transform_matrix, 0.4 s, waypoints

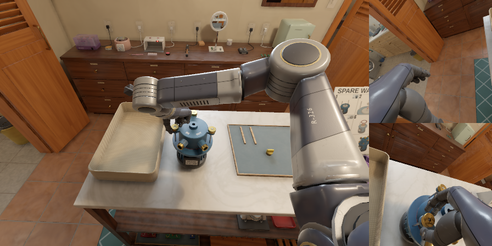R 520 -59 206, 0 0 -100, 69 -72 0, 30, tips 15 24 124, 24 69 125, 6 69 125, -10 41 58, -22 41 53. L 378 441 308, 0 0 -100, -94 -35 0, 96, tips 15 12 123, 21 -106 124, 4 -106 125, -13 -107 122, -28 -104 102. Base. Head -12 45. Camera 100 -2 641, 70 -15 -70, -21 -98 1
right matrix: 0.719 0.695 0.000 0.520 0.695 -0.719 0.000 -0.059 0.000 0.000 -1.000 0.206; gripper: 0.030; thumb: 0.015 0.024 0.124; index: 0.024 0.069 0.125; middle: 0.006 0.069 0.125; ring: -0.010 0.041 0.058; little: -0.022 0.041 0.053
left matrix: 0.347 -0.938 0.004 0.378 -0.938 -0.347 0.003 0.441 -0.001 -0.005 -1.000 0.308; gripper: 0.096; thumb: 0.015 0.012 0.123; index: 0.021 -0.106 0.124; middle: 0.004 -0.106 0.125; ring: -0.013 -0.107 0.122; little: -0.028 -0.104 0.102
base: 0.000 0.000 0.000
head: -0.207 0.787

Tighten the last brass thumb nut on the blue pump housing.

right matrix: 0.153 0.988 0.001 0.519 0.988 -0.153 0.003 -0.059 0.003 0.000 -1.000 0.206; gripper: 0.032; thumb: 0.015 0.023 0.124; index: 0.024 0.070 0.125; middle: 0.006 0.070 0.125; ring: -0.010 0.041 0.064; little: -0.021 0.039 0.058
left matrix: 0.347 -0.938 0.004 0.378 -0.938 -0.347 0.004 0.441 -0.002 -0.005 -1.000 0.308
